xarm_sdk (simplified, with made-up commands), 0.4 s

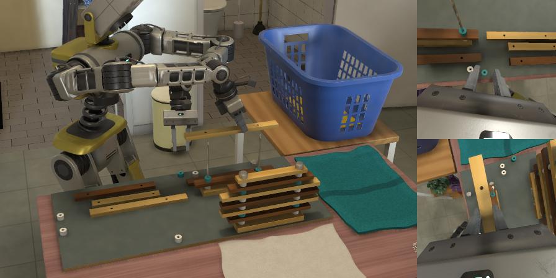R 569 -30 222, 29 29 -91, 70 -71 0, 27. L 380 -79 118, 26 -46 -85, -87 -50 0, 31. Base. Camera 1239 -1577 1112, -40 78 -49, 89 46 1
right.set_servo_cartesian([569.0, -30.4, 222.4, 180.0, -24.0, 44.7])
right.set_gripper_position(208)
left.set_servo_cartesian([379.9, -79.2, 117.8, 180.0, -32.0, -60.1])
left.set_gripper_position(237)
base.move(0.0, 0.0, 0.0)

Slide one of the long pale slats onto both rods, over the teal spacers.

right.set_servo_cartesian([584.2, -45.0, 219.6, 180.0, -24.0, 44.2])
right.set_gripper_position(137)
left.set_servo_cartesian([404.9, -69.1, 85.3, 180.1, -32.0, -55.5])
left.set_gripper_position(260)
